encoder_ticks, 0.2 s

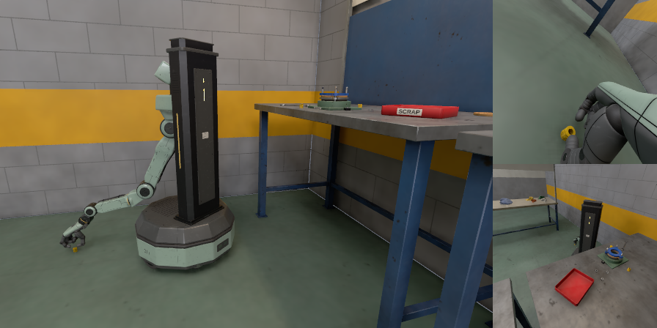R joints -43 19 58 2 -40 -3, 516 432 25, 0 0 -100, 71 70 0, 17, tips 22 31 129, 23 81 130, 8 53 89, -13 48 79. Torso joints 26. Base. Camera -1172 1049 942, 55 -79 -26, -82 -57 1
1564,2265,2704,2068,1593,2013,17,22,31,129,23,81,130,8,53,89,-13,48,79,26,0,0,2048

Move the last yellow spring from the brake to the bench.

1564,2270,2683,2069,1610,2012,17,22,31,129,23,81,130,8,53,89,-13,48,80,26,0,0,2048
